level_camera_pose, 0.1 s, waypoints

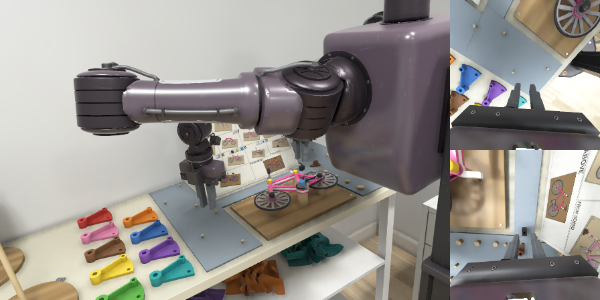R 218 516 1126, 0 100 -1, -60 1 80, 23. L -103 446 753, 0 100 0, 85 0 -52, 19. Base. Camera 1376, -5 37 93, 99 13 0
R554629532500600499440501580023 L474611438500600500585500448019 B500500500

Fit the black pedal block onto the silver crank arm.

R555632531500600499439501579023 L474612438
